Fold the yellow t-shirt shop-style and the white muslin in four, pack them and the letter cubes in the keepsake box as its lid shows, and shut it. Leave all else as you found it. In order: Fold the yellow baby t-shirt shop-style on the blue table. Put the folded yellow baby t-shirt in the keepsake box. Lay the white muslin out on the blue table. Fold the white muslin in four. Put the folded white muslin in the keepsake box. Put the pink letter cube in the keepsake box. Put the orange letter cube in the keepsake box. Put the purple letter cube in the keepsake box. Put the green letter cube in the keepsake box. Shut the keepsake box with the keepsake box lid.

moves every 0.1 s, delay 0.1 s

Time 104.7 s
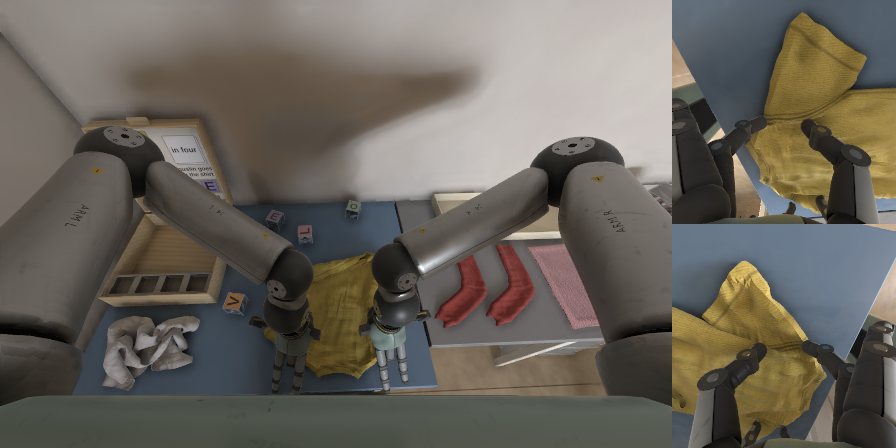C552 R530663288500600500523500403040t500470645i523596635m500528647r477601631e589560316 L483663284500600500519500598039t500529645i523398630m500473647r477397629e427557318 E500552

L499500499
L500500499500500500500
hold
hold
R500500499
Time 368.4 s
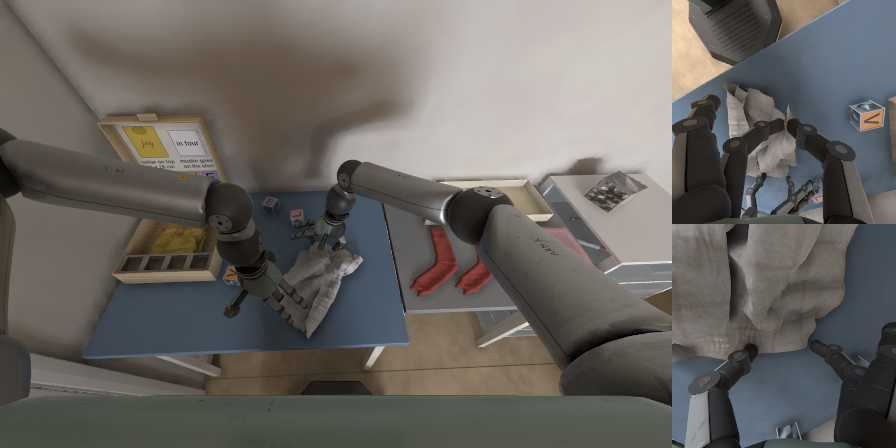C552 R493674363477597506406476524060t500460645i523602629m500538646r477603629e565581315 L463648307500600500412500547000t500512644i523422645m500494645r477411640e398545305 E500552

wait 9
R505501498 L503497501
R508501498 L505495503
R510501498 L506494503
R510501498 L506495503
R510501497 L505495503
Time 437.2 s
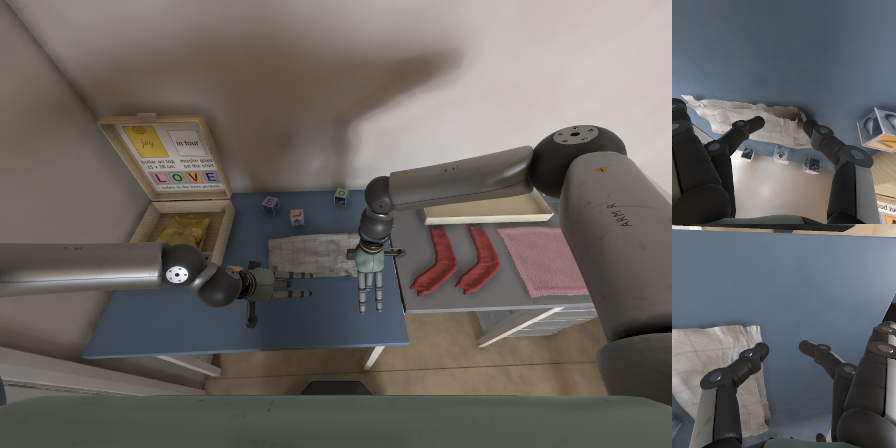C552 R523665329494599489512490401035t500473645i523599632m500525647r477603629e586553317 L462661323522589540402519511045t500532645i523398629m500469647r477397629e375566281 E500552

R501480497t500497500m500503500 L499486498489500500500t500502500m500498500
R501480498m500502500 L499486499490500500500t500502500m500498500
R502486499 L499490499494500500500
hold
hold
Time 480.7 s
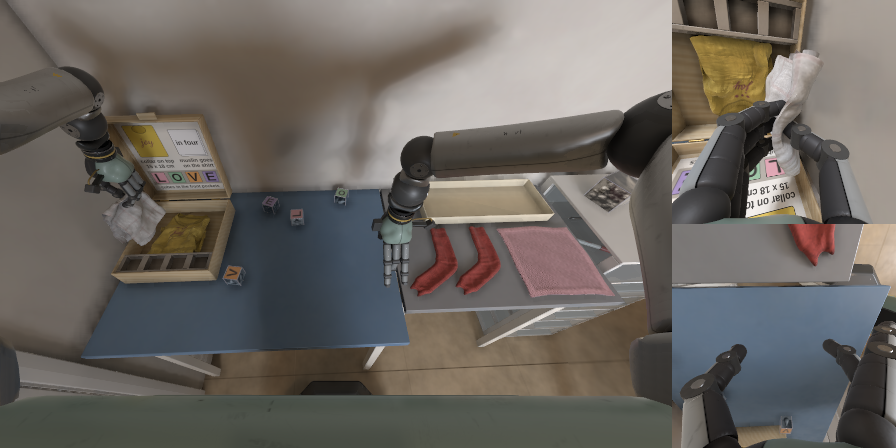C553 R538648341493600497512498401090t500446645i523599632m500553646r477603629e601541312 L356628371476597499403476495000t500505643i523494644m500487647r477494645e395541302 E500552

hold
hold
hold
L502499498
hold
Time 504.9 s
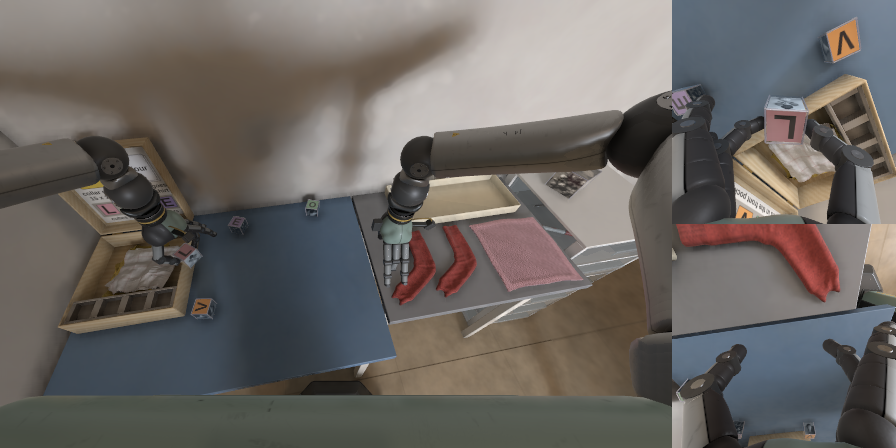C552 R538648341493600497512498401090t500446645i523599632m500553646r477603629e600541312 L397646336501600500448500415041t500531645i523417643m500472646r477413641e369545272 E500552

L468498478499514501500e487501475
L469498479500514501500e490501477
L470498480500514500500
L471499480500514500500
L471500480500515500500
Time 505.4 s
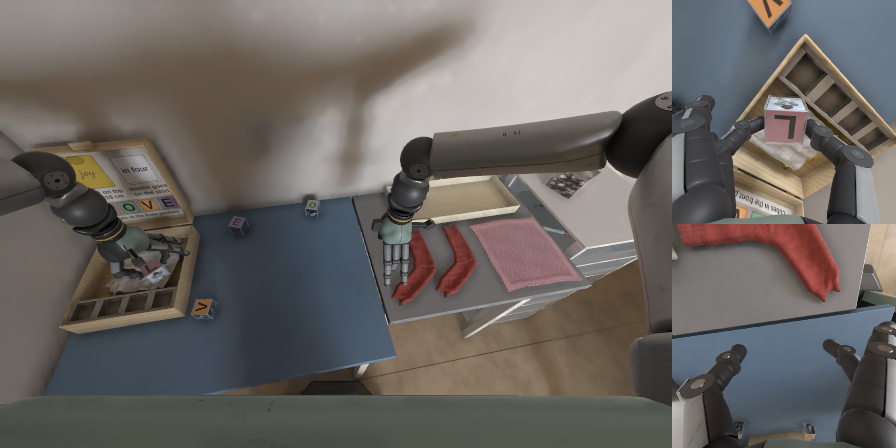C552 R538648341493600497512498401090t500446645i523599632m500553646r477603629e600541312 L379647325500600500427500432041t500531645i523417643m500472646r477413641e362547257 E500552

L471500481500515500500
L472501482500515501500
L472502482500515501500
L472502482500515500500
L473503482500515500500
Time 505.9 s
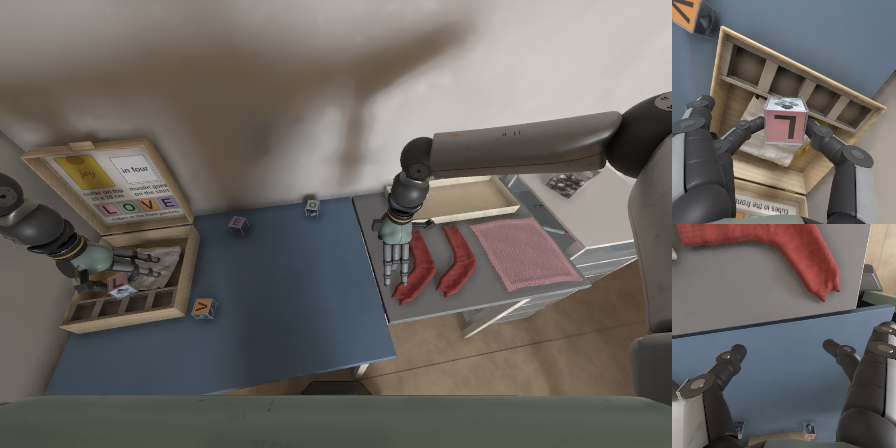C552 R538648341493600497512498401090t500446645i523599632m500553646r477603629e600541312 L363648315500600500411500455041t500531645i523417643m500472646r477413641e360551245 E500552

L473504481500516500500
L474504483500515500500
L475504484500514500500
L485502489500509501500
L495500496
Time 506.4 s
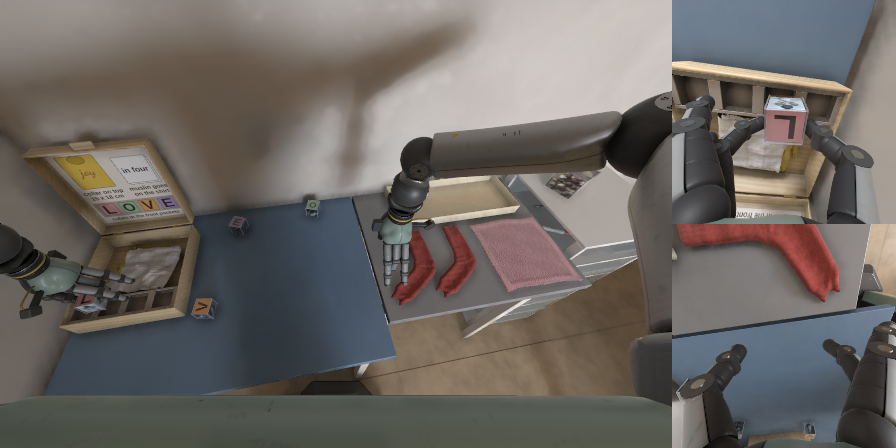C552 R538648341493600497512498401090t500446645i523599632m500553646r477603629e600541312 L349651306500600500402500481041t500531645i523418643m500472646r477413641e359553238 E500552

hold
hold
L502499499500500500500
hold
L496499499
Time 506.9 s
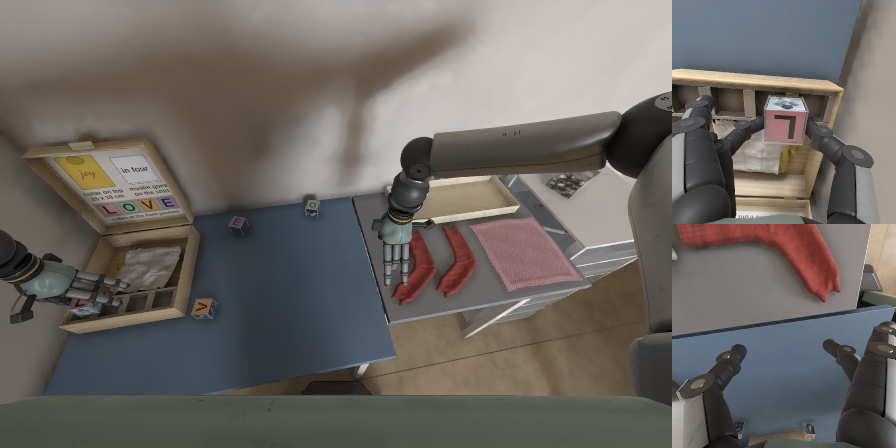C552 R538648341493600497512498401090t500446645i523599632m500553646r477603629e600541312 L348651306500600500402500482041t500531645i523418643m500472646r477413641e359553238 E500552

L487499499
L482500498
L482502498500500499500
L485505498
L487508498
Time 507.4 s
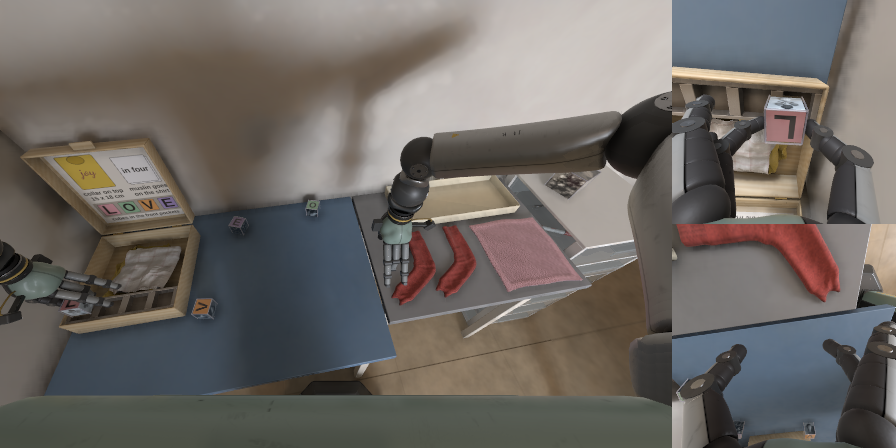C552 R538648341493600497512498401090t500446645i523599632m500553646r477603629e600541312 L340652306501600500402501482041t500531645i523418643m500472646r477413641e359553241 E500552

L492507498501500501500
L497503498
hold
hold
hold
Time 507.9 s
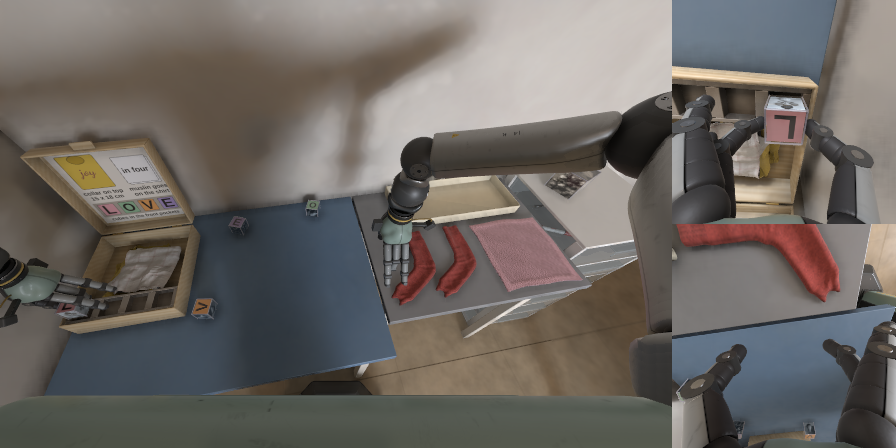C552 R538648341493600497512498401090t500446645i523599632m500553646r477603629e600541312 L337655305500600500402500482041t500531645i523418643m500472646r477413641e360553241 E500552

hold
hold
L502498500
L503498500
hold
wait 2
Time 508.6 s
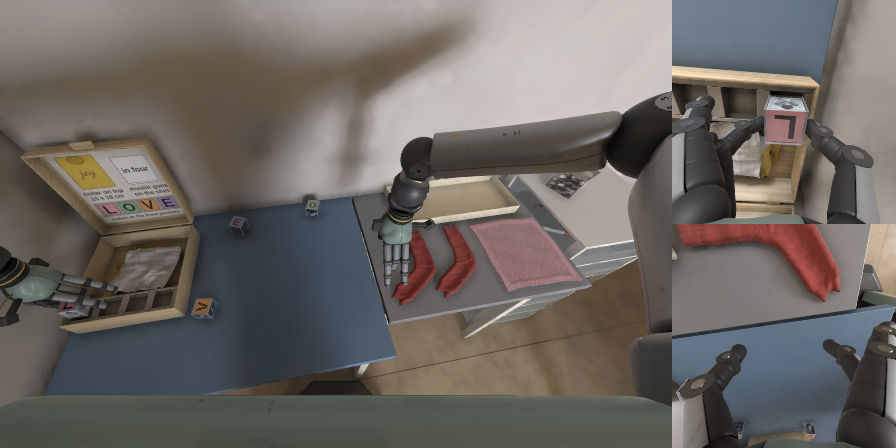C552 R538648341493600497512498401090t500446645i523599632m500553646r477603629e600541312 L338655306500600500402500482041t500531645i523418643m500472646r477413641e359553242 E500552

L501499498
L501501498
L501502498
L501502499
L501502499
L501502499
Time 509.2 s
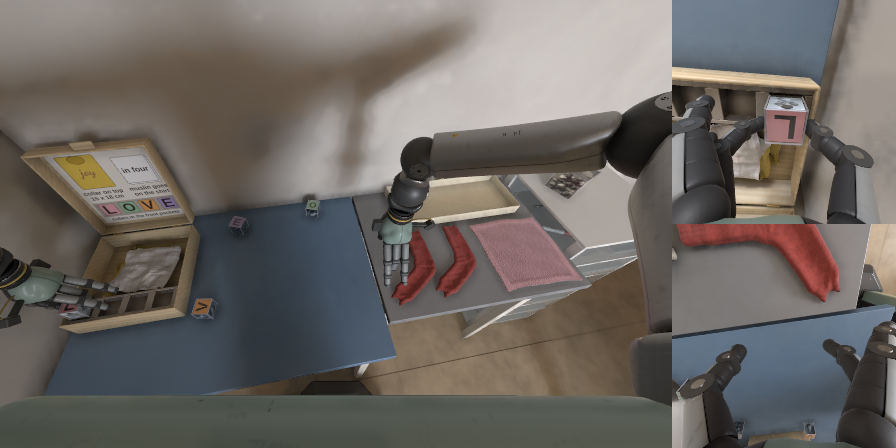C552 R538648341493600497512498401090t500446645i523599632m500553646r477603629e600541312 L338657306500600500402500482041t500531645i523418643m500473646r477413641e360553242 E500552

L501502499
L501498499
hold
hold
hold
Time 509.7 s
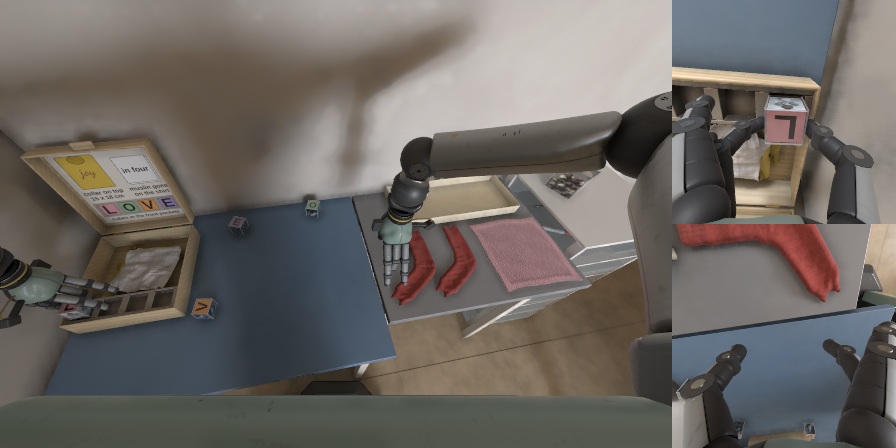C552 R538648341493600497512498401090t500446645i523599632m500553646r477603629e600541312 L337657306500600500402500482041t500531645i523418643m500472646r477413641e360553242 E500552

hold
hold
L501498499
L500498499500501500500
L500498498
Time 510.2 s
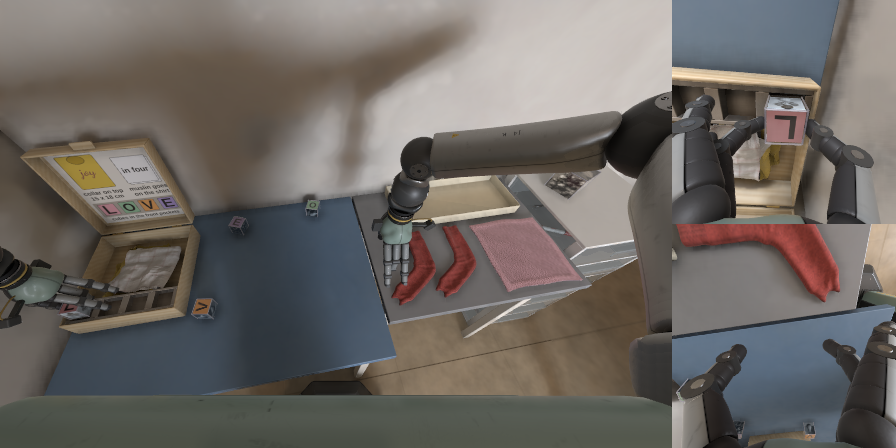C552 R538648341493600497512498401090t500446645i523599632m500553646r477603629e600541312 L337656306500600500401500483041t500531645i523418643m500472646r477413641e360553242 E500552

L500500498
L501502499
L501503499
L501502499
L501502499
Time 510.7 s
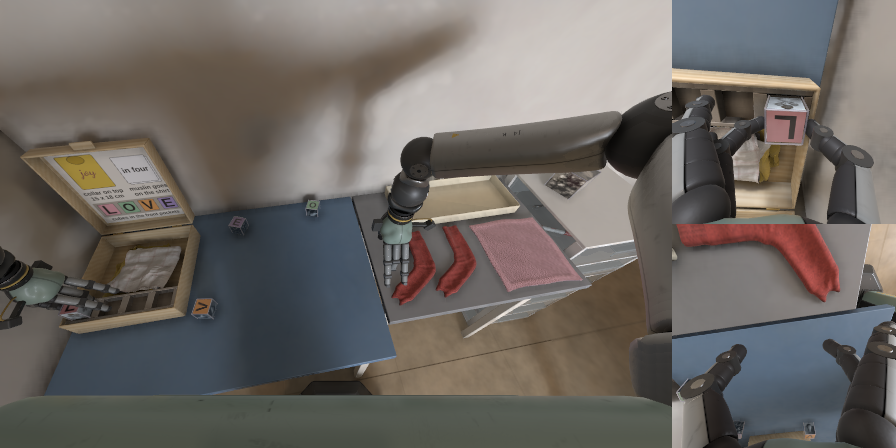C552 R538648341493600497512498401090t500446645i523599632m500553646r477603629e600541312 L337658305500600500401500483041t500531645i523418643m500472646r477413641e360553243 E500552

L501502499
L501502498
L501502498
L501503498
L501503499
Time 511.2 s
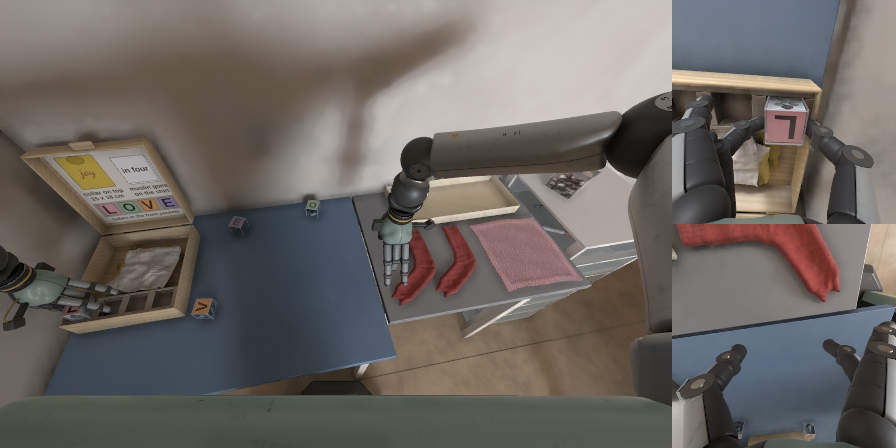C552 R538648341493600497512498401090t500446645i523599632m500553646r477603629e600541312 L337660305500600500401500483041t500531645i523418643m500472646r477413641e360553243 E500552

L501502499
L501501499
hold
L501499499
hold
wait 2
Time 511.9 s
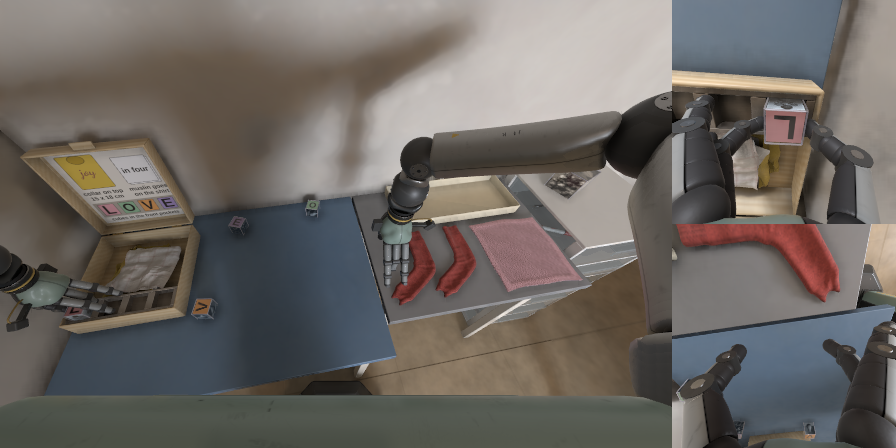C552 R538648341493600497512498401090t500446645i523599632m500553646r477603629e600541312 L337661305500600500401500483043t500531644i523418643m500471647r477413641e360553244 E500552

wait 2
Lm500508498
Lt500498500m500504499
Lt500501500m500500501
Lm500499500
hold
Lt500502500m500499499
Lt500503500m500499500
Lt500508500i500497499m500494500r500498499
Lt500510501i500489493m500494500r500492494
Lt500512501i500487492r500491494
Lt500512501i500486490
Lt500512501i500490492r500494495
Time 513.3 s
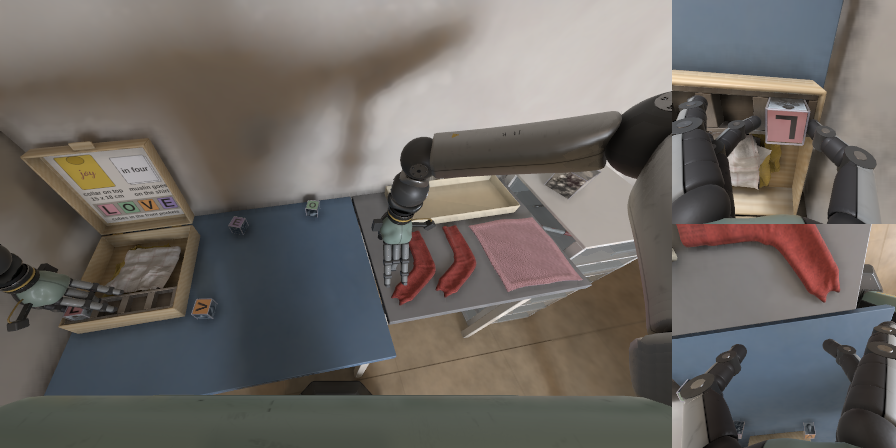C552 R538648341493600497512498401090t500446645i523599632m500553646r477603629e600541312 L337661306500600500401500483053t500535644i523406637m500464647r477408638e360553244 E500552

L499499498500500500500t500511500r500496497
Lt500510500i500496496r500496497
Li500498498
Lr500496496
Lt500507501r500496496
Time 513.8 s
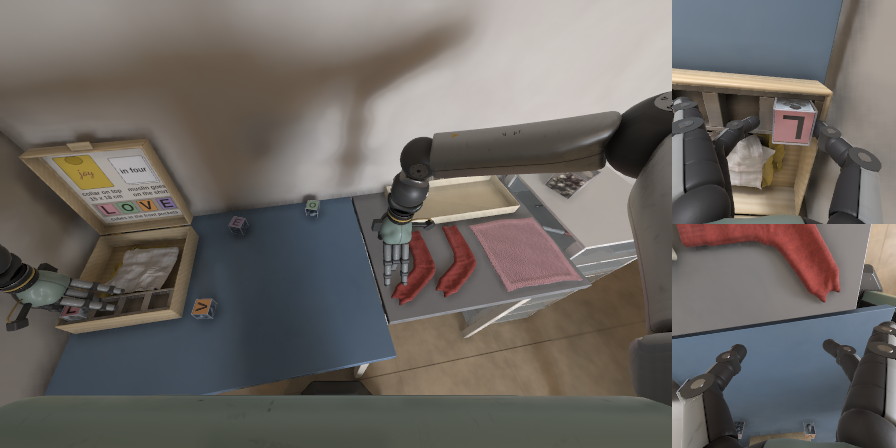C552 R538648341493600497512498401090t500446645i523599632m500553646r477603629e600541312 L337661306501600500401501483060t500541644i523404635m500464647r477402634e360553244 E500552

Lt500506501
Lt500505501r500493494
L500492498t500499500i500494495m500505499r500495495
L500477498t500494500i500497497m500509499r500499499
L508469499500496500500i500500499m500506499r500504503
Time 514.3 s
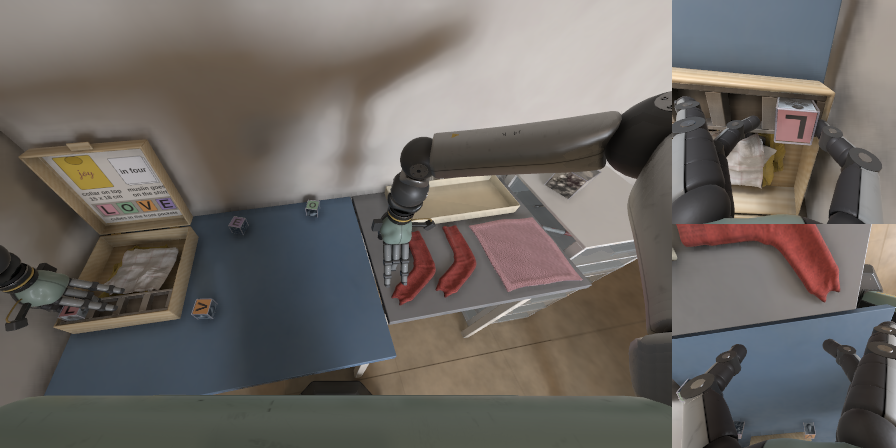C552 R538648341493600497512498401090t500446645i523599632m500553646r477603629e600541312 L337656305500600500401500483057t500542645i523402633m500468646r477400631e360553242 E500552

L522473500500491500500t500497500i500496496m500495501r500498498
L530481502500487500500m500492501
L533489503499485500500t500501500i500490492
L533495501499485500500
L530499500500485500500r500499499
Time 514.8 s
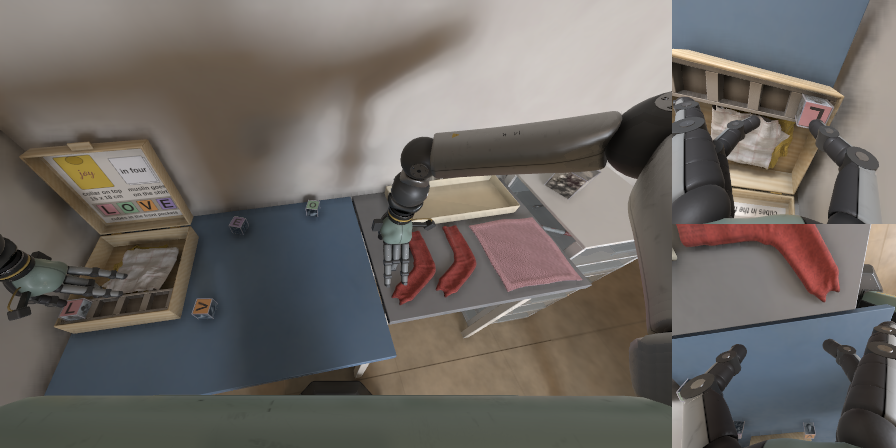C552 R538648341493600497512498401090t500446645i523599632m500553646r477603629e600541312 L350648307500600500407500463058t500539645i523401633m500463647r477398630e359553238 E500552

L529499498500484500500t500501500i500497497m500499500
L528498498500484500500m500499500
L528498498500484500500
L528499498500485500500i500497497
L528499498500485500500t500501500m500499500
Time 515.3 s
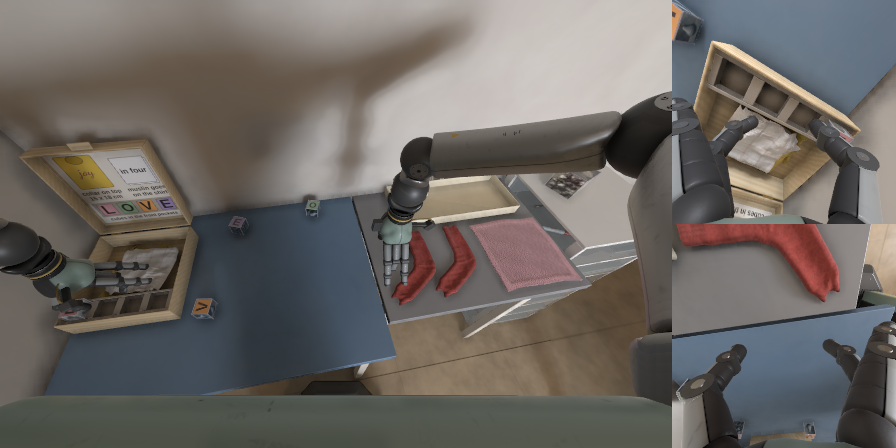C552 R538648341493600497512498401090t500446645i523599632m500553646r477603629e600541312 L365648306500600500422500437060t500540645i523400631m500462647r477398629e359553238 E500552

L528499498500484500500
L527499498500484500500
L528499499500484500500
L529499499500484500500
L529500500500484500500
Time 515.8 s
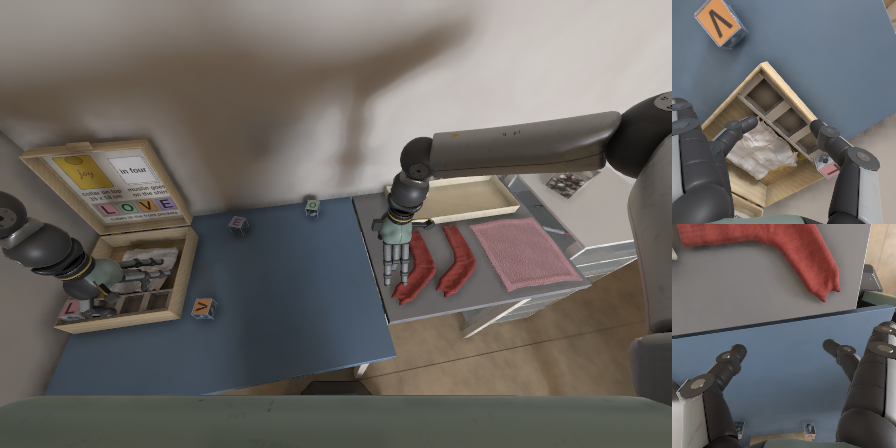C552 R538648341493600497512498401090t500446645i523599632m500553646r477603629e600541312 L380648306500600500444499417061t500540645i523399631m500462647r477398629e359552241 E500552

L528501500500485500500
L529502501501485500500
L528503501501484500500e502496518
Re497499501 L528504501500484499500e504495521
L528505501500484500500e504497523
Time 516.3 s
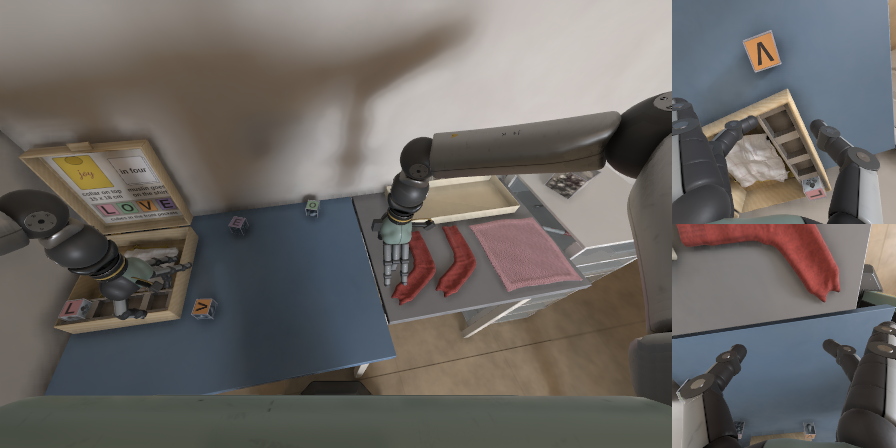C552 R538649341493600497512498401090t500446645i523599632m500553646r477603629e600542312 L395650307500600500471500404061t500540645i523399631m500462647r477398629e361551250 E500552

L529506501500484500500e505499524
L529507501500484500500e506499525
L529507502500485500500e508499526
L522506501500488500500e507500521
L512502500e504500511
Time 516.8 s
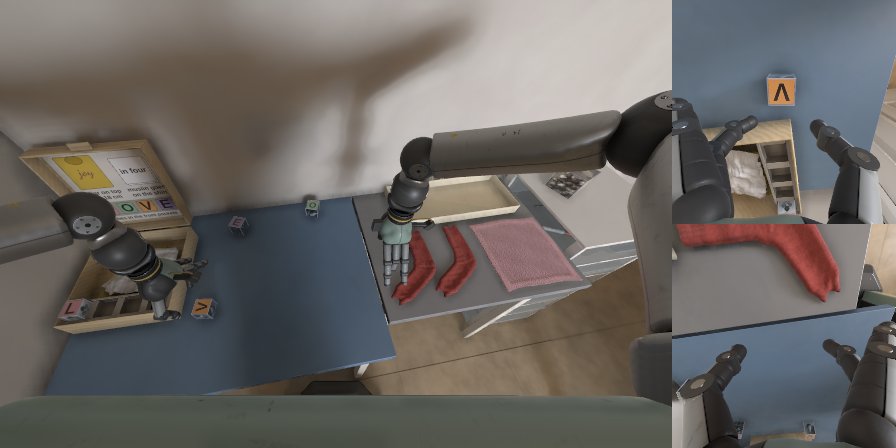C552 R538648341493600497512498401090t500446645i523599632m500553646r477603629e600541312 L410654308500600500500500400061t500540645i523399631m500462647r477398629e364550262 E500552

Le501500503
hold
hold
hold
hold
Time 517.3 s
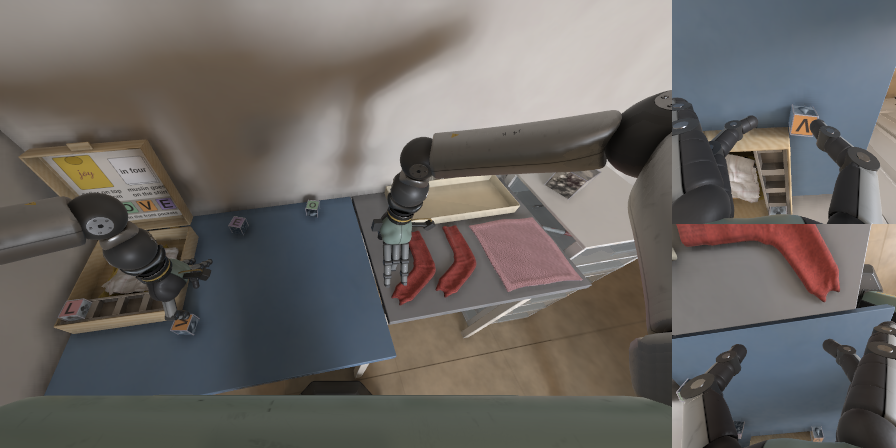C552 R538648341493600497512498401090t500446645i523599632m500553646r477603629e600541312 L412654308500600500503500400061t500540645i523399631m500462647r477398629e364550263 E500552

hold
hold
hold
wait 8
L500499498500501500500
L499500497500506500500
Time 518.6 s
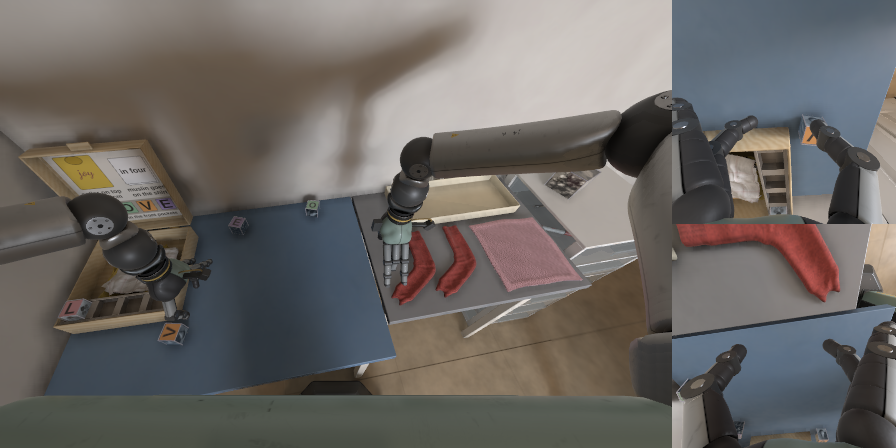C552 R538648341493600497512498401090t500446645i523599632m500553646r477603629e600541312 L412654308500600500502500400061t500540645i523399631m500462647r477398629e364550262 E500552

L497500495500512500500
L496500493501514500500
L496500493501515500500m500499500
L496500493500515500500
L496500494500515500500
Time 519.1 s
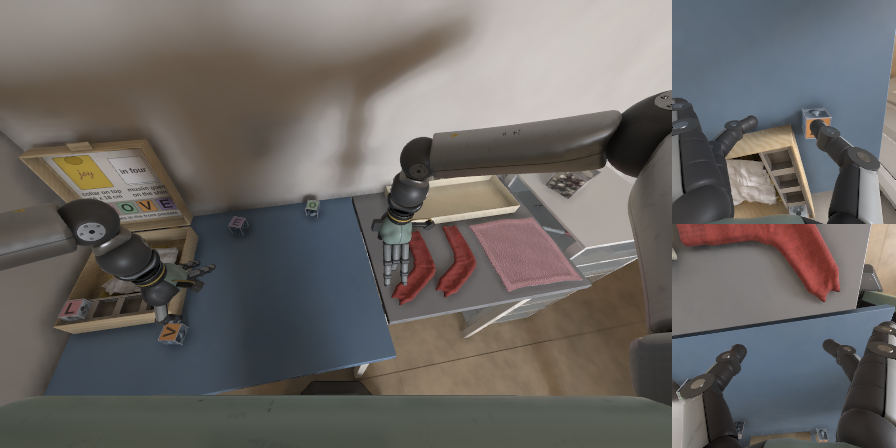C552 R538648341493600497512498401090t500446645i523599632m500553646r477603629e600541312 L409655306500600500476500403061t500540645i523399631m500461647r477398629e363551258 E500552

L496500494500515500500
L496500494500515500500
L496500494500515500500
L496500493500515500500
L496500493500515500500
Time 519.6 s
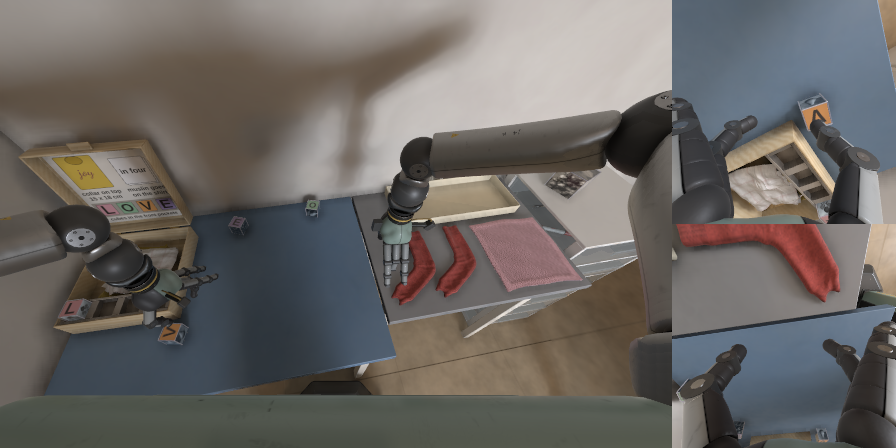C552 R538648341493600497512498401090t500446645i523599632m500553646r477603629e600541312 L406655302500600500447500415062t500540645i523399631m500461647r477398629e361552254 E500552

L496500494500515500500
L496500494500514500500
L496500494500514500500t500501500
L496500493500515500500
L497500493500515500500
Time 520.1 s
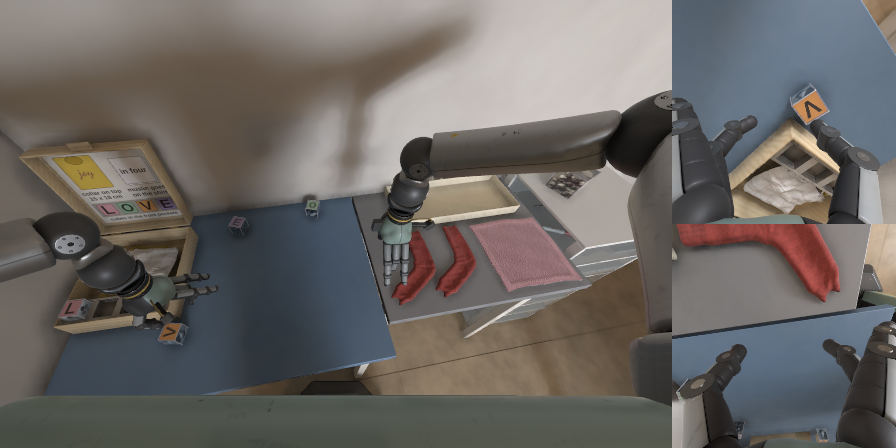C552 R538648341493600497512498401090t500446645i523599632m500553646r477603629e600541312 L404656300500600500427500432062t500540645i523399631m500461647r477398629e360553249 E500552

L497500494500515500500
L496500494500515500500
L496500494501514500500
L496500494501515500500
L496500494500515500500
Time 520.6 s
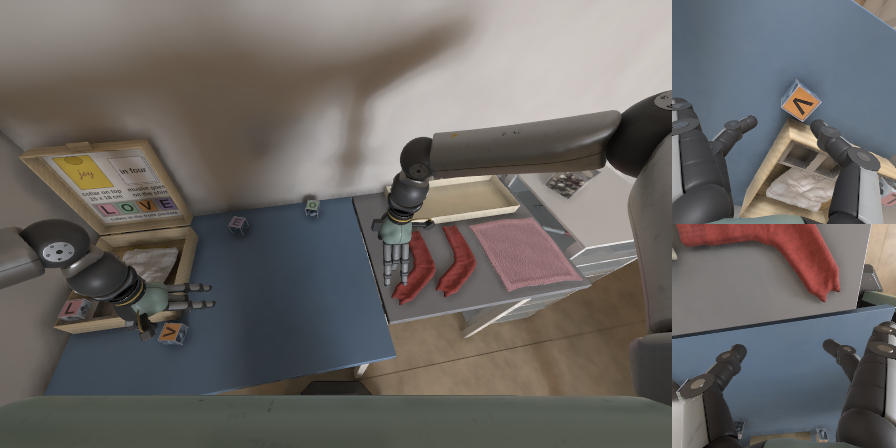C552 R538648341493600497512498401090t500446645i523599632m500553646r477603629e600541312 L401656297501600500411501455062t500541645i523399631m500461647r477398629e360553244 E500552

L496500493500515500500t500501500m500499500
L496500493500515500500
L496500493500515500500
L496500494500515500500
L496500494500514500500
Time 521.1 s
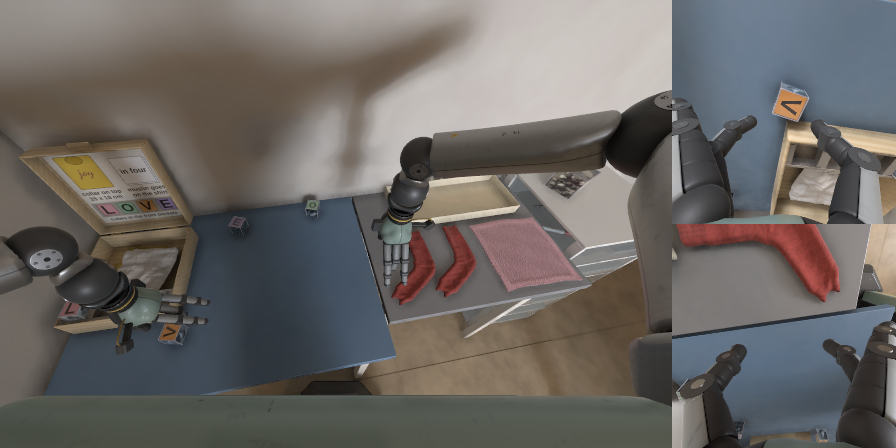C552 R538648341493600497512498401090t500446645i523599632m500553646r477603629e600541312 L399657294501600500402501482063t500541645i523399631m500460647r477398629e359554240 E500552

L496500493500515500500
L497500494500514500500
L498500496500508500500
L500499498
hold
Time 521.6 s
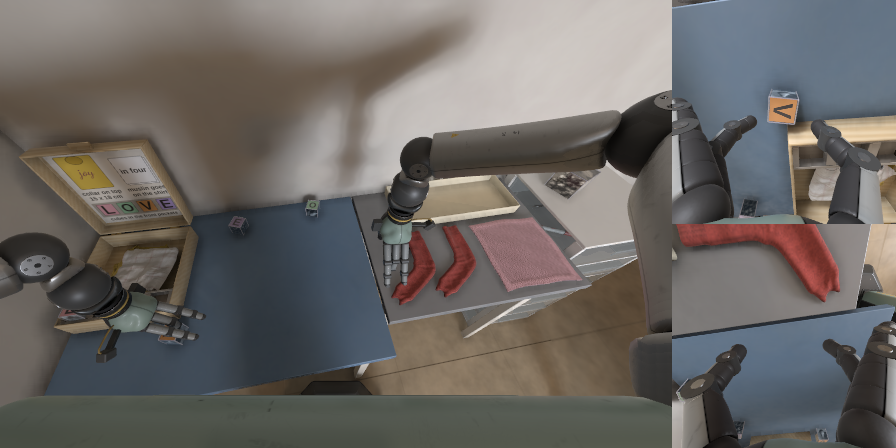C552 R538648341493600497512498401090t500446645i523599632m500553646r477603629e600541312 L397657292501600500400501500064t500541645i523399631m500460647r477398629e359554237 E500552

hold
L501508500500502501500t500499500m500501500
L501516500501504501500
L501520500501503501500
L501520500
L501519499
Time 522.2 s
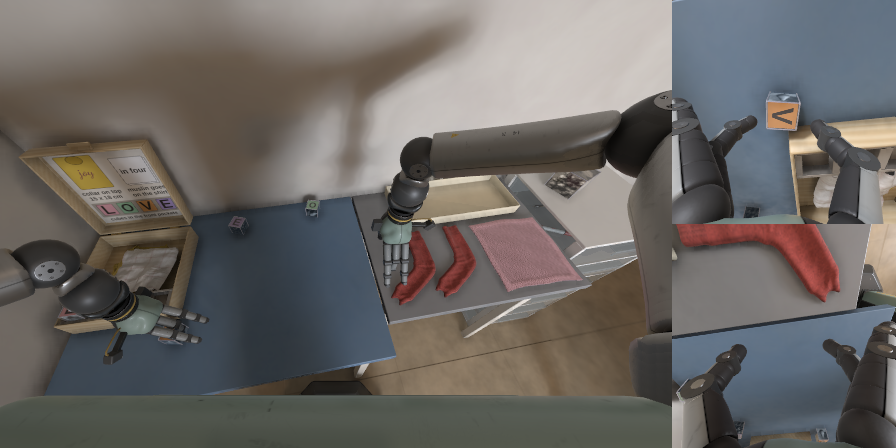C552 R538648341493600497512498401090t500446645i523599632m500553646r477603629e600541312 L397666292499600500400499504062t500541645i523399631m500461647r477398629e359555242 E500552

L501517498500501500500
L501510499
hold
hold
hold
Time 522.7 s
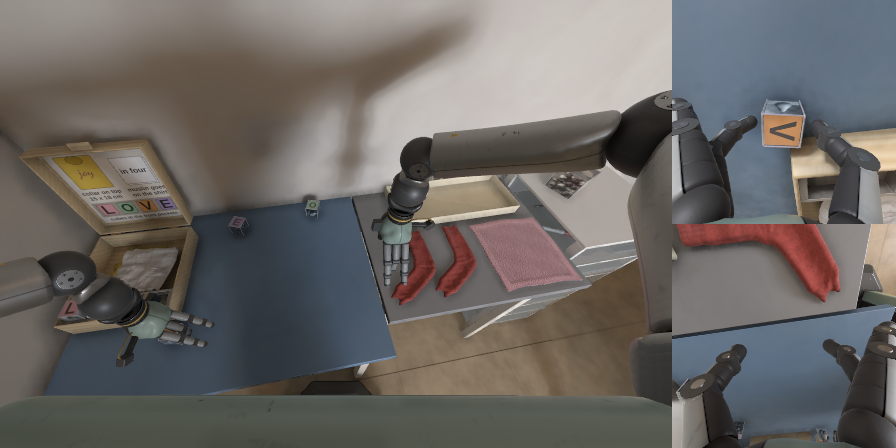C552 R538648341493600497512498401090t500446645i523599632m500553646r477603629e600541312 L397671292500600500400500505062t500541645i523399631m500461647r477398629e360556244 E500552

hold
Lt500498500i500498498m500502500
Lt500495500m500505500
hold
Lt500495500m500504500
Li500498498m500505499r500501501
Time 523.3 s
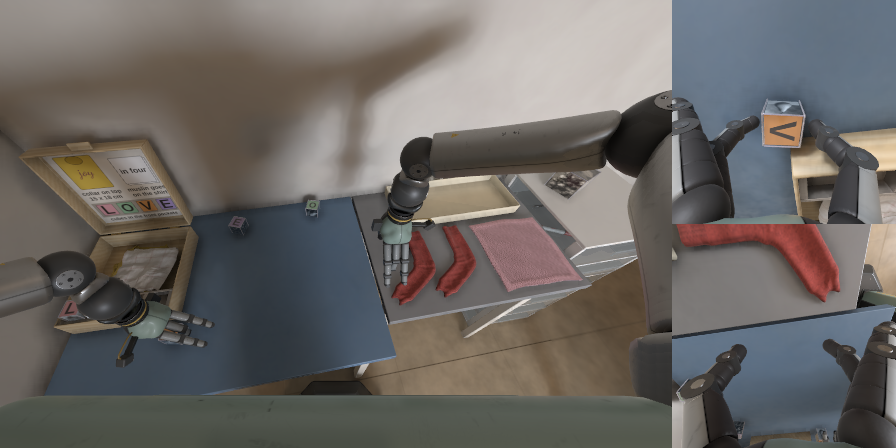C552 R538648341493600497512498401090t500446645i523599632m500553646r477603629e600541312 L397671292500600500400500505055t500537645i523400631m500465647r477398629e360556244 E500552

Lt500499500m500501500r500499500
Lt500498500m500503500r500500501
Lt500494499i500499499m500508499r500504503
Lt500497500i500497497m500503500r500501501
Lm500502500
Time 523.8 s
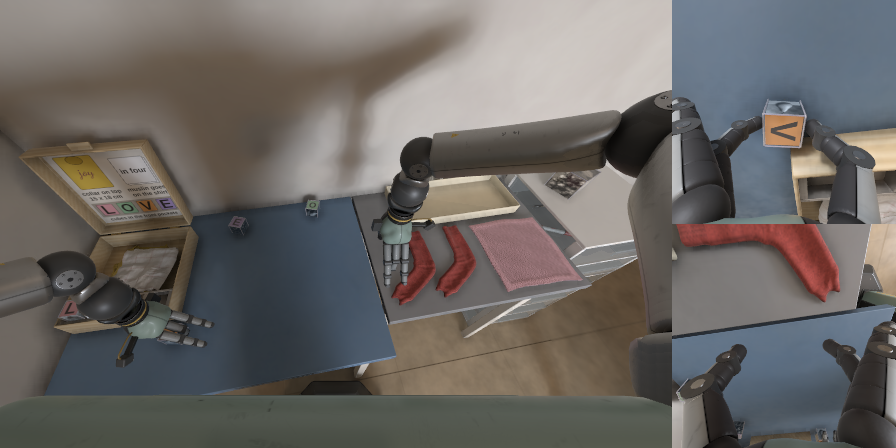C552 R538648341493600497512498401090t500446645i523599632m500553646r477603629e600541312 L397671292500600500400500505044t500533645i523402633m500471646r477401633e360556244 E500552

Lt500495499i500498498m500506499r500498498
Lt500494499i500502501m500508499r500503502
Lt500494499i500504503r500506505
Lt500494499i500504503m500508498r500505504
Lr500502502
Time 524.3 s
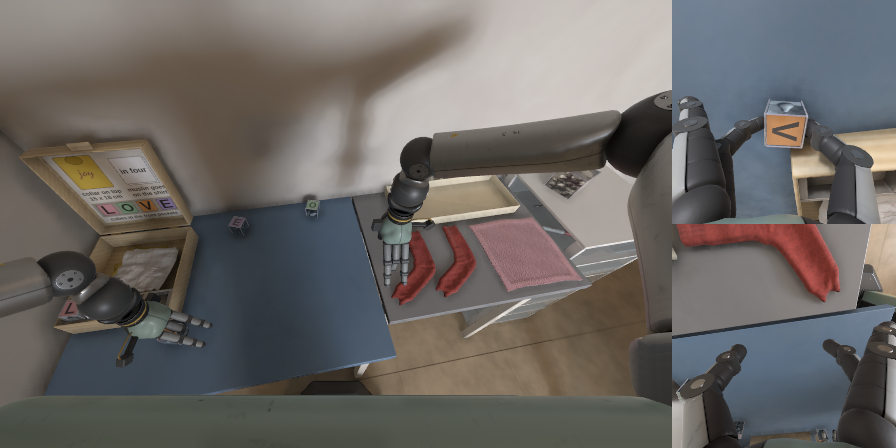C552 R538648341493600497512498401090t500446645i523599632m500553646r477603629e600541312 L397671292500600500400500505041t500531645i523409639m500473646r477407637e360556244 E500552

Li500500499r500502501
Li500499499r500502501
hold
hold
L501486499
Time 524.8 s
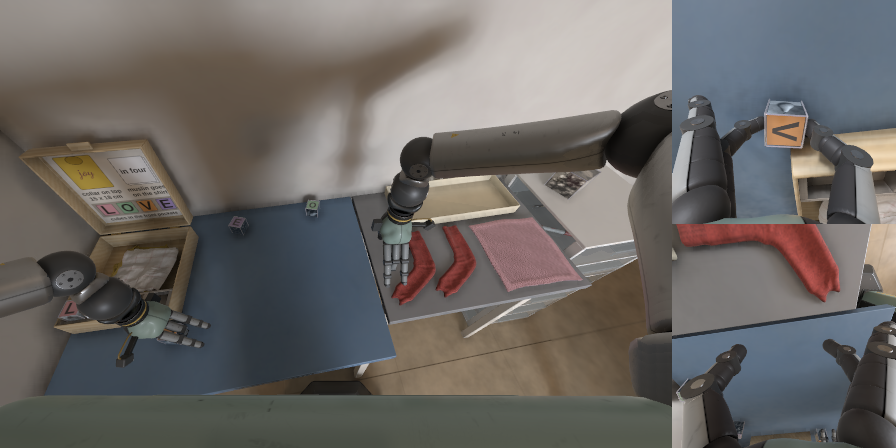C552 R538648341493600497512498401090t500446645i523599632m500553646r477603629e600541312 L397670292500600500400500505041t500531645i523413641m500473646r477413641e360556244 E500552

L501472499
L500465500500504500500
L499465500500509500500
L498472502500512500500
L496480503500514500500
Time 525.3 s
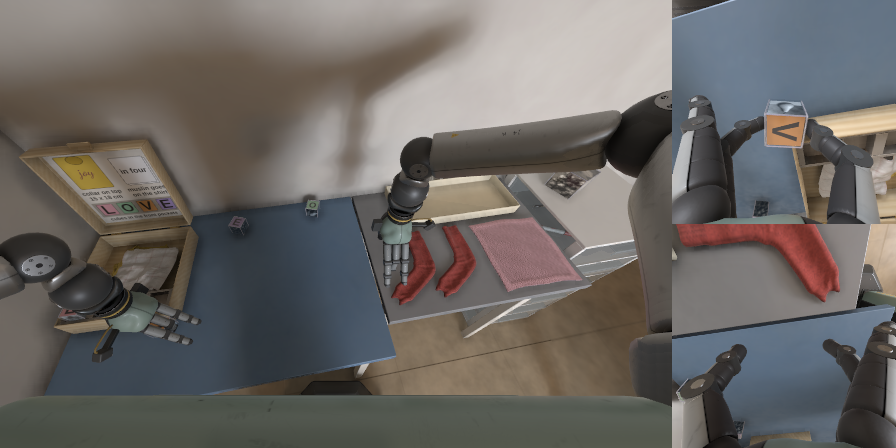C552 R538648341493600497512498401090t500446645i523599632m500553646r477603629e600541313 L396655293500600501401500517041t500531645i523413641m500473646r477413642e359554237 E500552

L494488504499514500500
L492493506499515500500
L490496506500515500500
L487496507500515500500
L486497507500515500500
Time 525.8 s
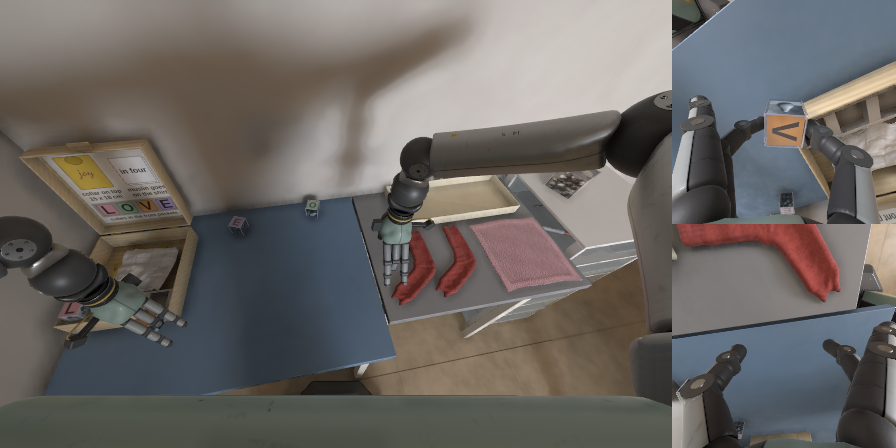C552 R538648341493600497512498401090t500446645i523599632m500553646r477603629e600541312 L391651296500600500410500543041t500531645i523413641m500473646r477413642e359553236 E500552

L485497508500515500500
L484497508500515500500
L484498509501516500500
L485498508501516501500
L486498507500515501500
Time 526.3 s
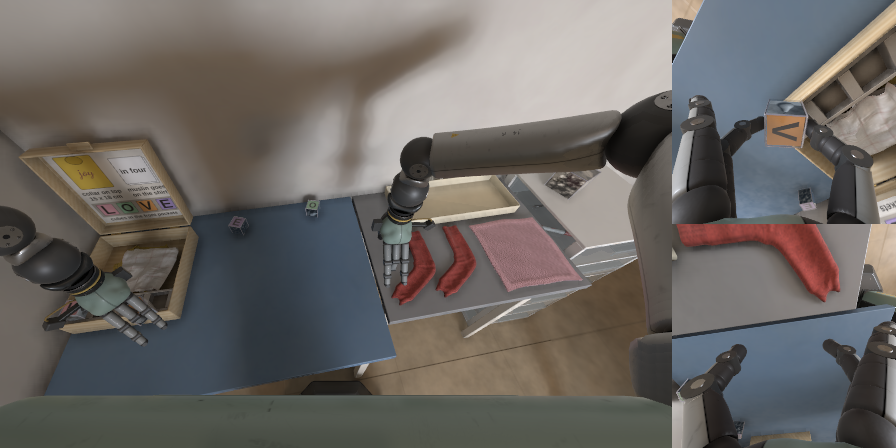C552 R538648341493600497512498401090t500446645i523599632m500553646r477603629e600541312 L382650301500600500427500568041t500531645i523413641m500473646r477413642e359553236 E500552

L487498507500515500500
L488499507500515500500
L489499506500516500500
L490500505500515500500
L491500505501515500500
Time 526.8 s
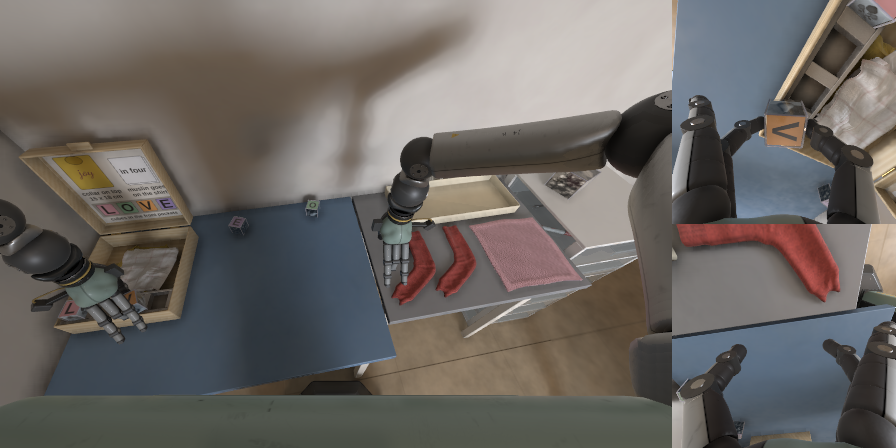C552 R538648341493600497512498401090t500446645i523599632m500553646r477603629e600541312 L375650305500600500449500586041t500531645i523413641m500473646r477413642e359553238 E500552

L491500504501515500500
L491501504500515500500
L492502505500515500500
L492502505500515501500
L493501504500514501500
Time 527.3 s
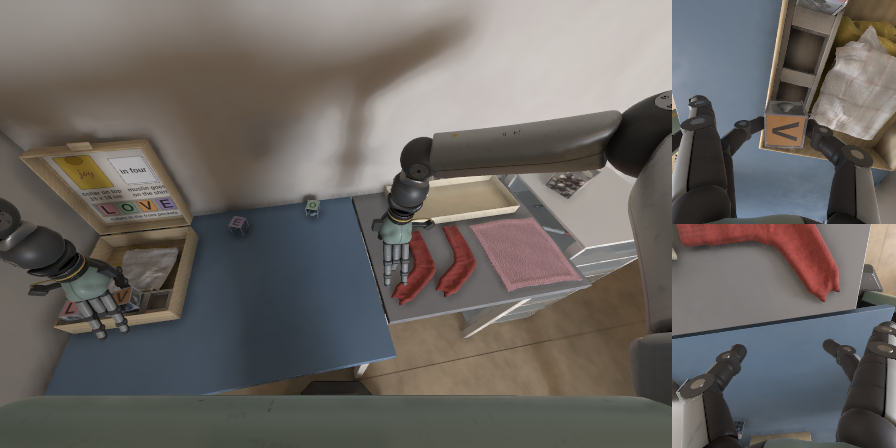C552 R538648341493600497512498401090t500446645i523599632m500553646r477603629e600541312 L370652308500600500476500597041t500531645i523413641m500473646r477413642e359553241 E500552

L496500501500509500500
hold
hold
L501499499
hold
L500501499
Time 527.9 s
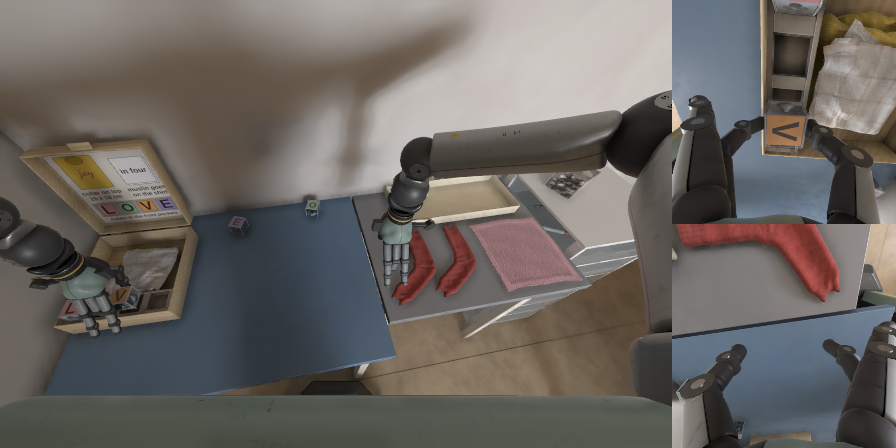C552 R538648341493600497512498401090t500446645i523599632m500553646r477603629e600541312 L368652309500600500484500599041t500531645i523413641m500473646r477413642e359553241 E500552

L498503499501501500500
L497503499
L498503499500501500500
L498504500
L498503500
